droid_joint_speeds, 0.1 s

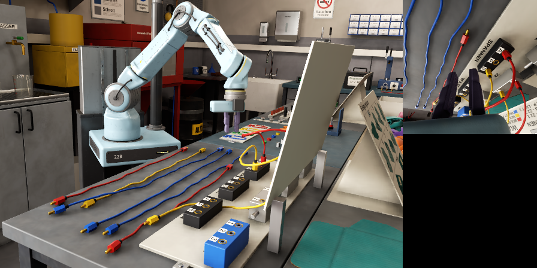R joints -53 38 -39 95 10 59 3, 552 237 138, 11 -1 -99, 25 97 2, 20. Torso joints 522. Camera 1506 -349 393, -87 43 -24, 43 90 4

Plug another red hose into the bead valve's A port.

[0.27, -0.40, 0.52, 0.65, 0.38, -1.49, -0.96, 0.73, -0.007]
